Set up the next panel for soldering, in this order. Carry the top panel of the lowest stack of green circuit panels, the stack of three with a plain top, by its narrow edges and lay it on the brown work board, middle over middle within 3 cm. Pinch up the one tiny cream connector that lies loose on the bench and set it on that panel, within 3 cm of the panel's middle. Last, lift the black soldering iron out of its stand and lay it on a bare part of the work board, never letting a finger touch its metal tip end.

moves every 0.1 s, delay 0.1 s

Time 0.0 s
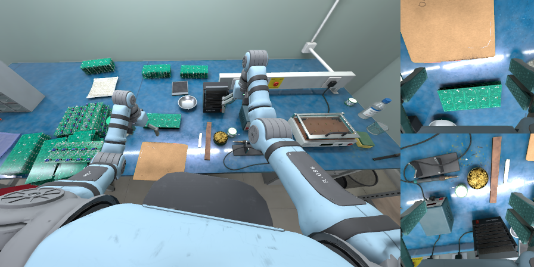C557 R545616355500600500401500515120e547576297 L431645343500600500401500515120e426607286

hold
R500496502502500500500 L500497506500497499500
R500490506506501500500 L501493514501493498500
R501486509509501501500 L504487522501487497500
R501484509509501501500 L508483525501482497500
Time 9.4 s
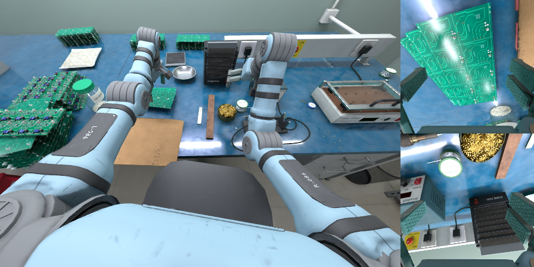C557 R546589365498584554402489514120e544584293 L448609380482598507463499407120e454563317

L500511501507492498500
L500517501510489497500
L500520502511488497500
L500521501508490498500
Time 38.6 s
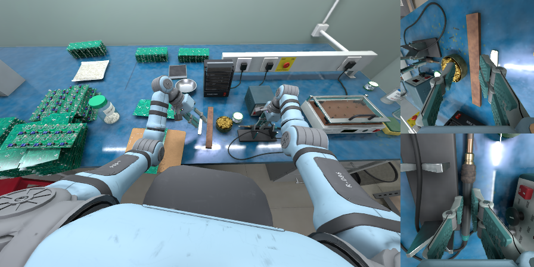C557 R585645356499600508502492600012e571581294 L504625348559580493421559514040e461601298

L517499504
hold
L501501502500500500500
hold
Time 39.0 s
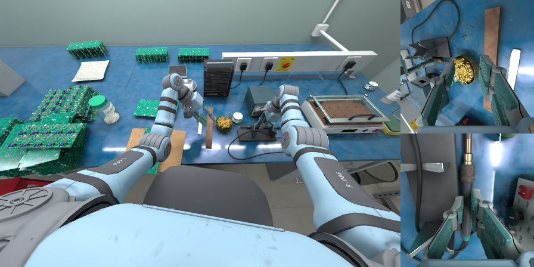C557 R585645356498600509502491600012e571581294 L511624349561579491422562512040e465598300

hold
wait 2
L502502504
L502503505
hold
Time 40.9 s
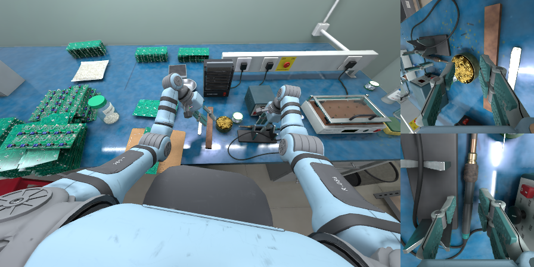C557 R584643354498600509501491600038e571586291 L511624349561579490422562512040e465598299

R500495503
R499498502
hold
R500500500
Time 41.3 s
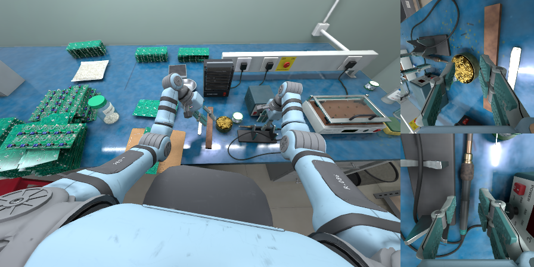C557 R584641355498600509501491600038e571584292 L511624349561579490422562512040e465598299

hold
R500500500501501500484
R501502500502502500500
R501504500503503500500
R501506501502503500500
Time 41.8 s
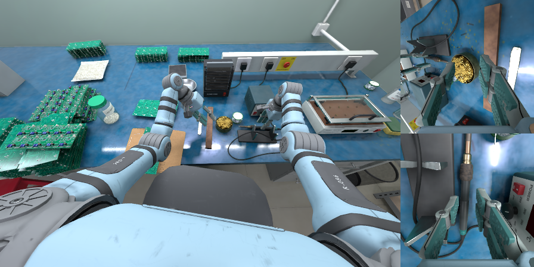C557 R584642355498599511503490599022e571586290 L511624349561579490422562512040e465598299

R500508501
R500506503
R500503504
R500502505
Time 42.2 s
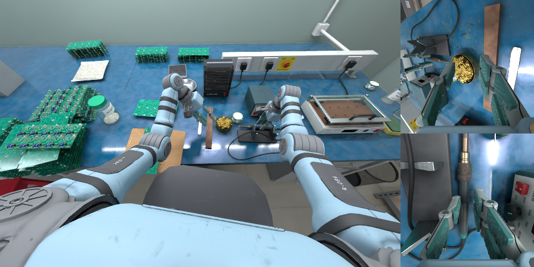C557 R585644356499599511505489599022e571584292 L511624350561579490422562512040e465598299

R500503505
R500505503
R500508501 L501501502
R500511500
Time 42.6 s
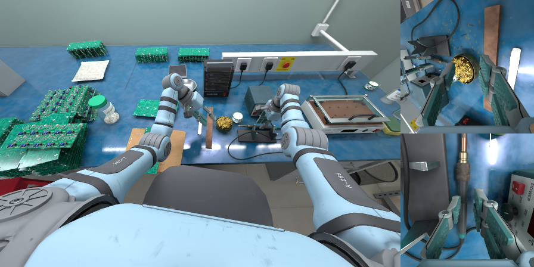C557 R585644358499599511505489599022e571582293 L511624350561579491422562512040e465598300

R500513500
hold
R500511502500500501478
hold
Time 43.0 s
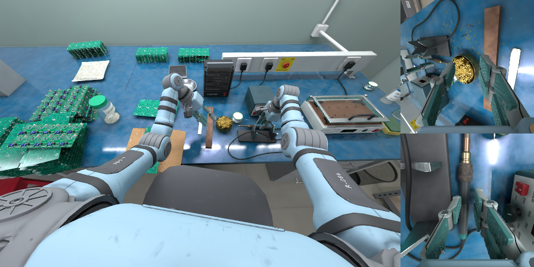C557 R585645358499599511505489599022e572582294 L511624350561579491422562512040e465598301

hold
hold
hold
hold
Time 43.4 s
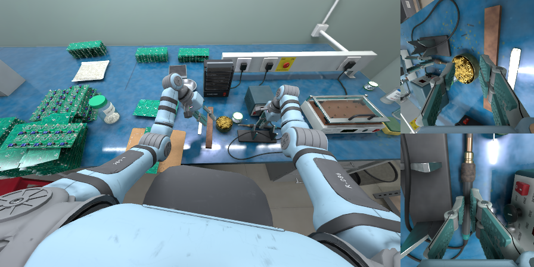C557 R585645357499599511506489599009e572582294 L511624350561579491422562512040e465598300

R501506503501499500510
R501504504500498500504
R501504505
R500504504
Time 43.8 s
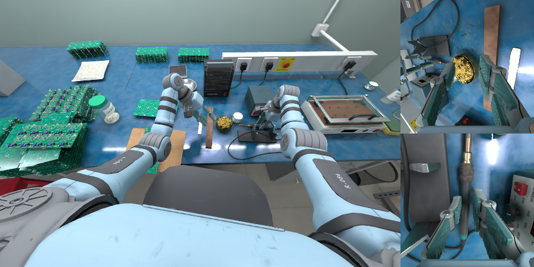C557 R585645358499599511505489599019e571582293 L511624350561579491422562512040e465598300

hold
R500505502501500500514
R500507502
R500510501 L500501502
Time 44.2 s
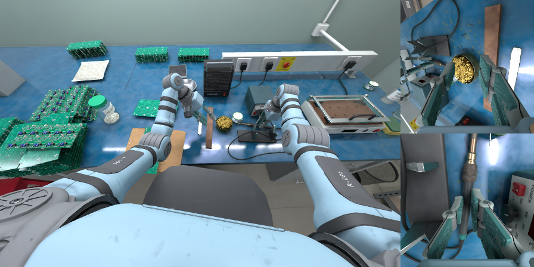C557 R585645358499599511505489599015e571580294 L511624350561579490422562512040e465598300

hold
R501503500
hold
hold
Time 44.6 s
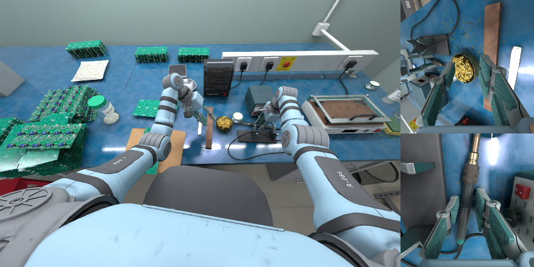C558 R585648357499599511505489599027e571580293 L511625350561579490422562512040e465597299

hold
hold
R500500501500500500473
hold
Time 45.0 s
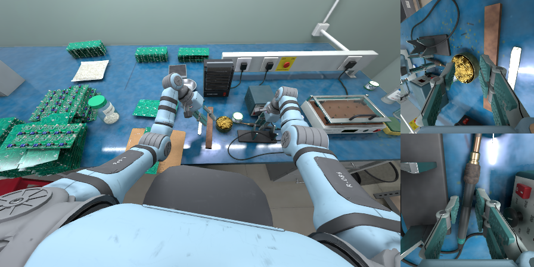C557 R585647358499599512505489599027e571580293 L511624350561579490422562512040e465597299

hold
hold
hold
hold
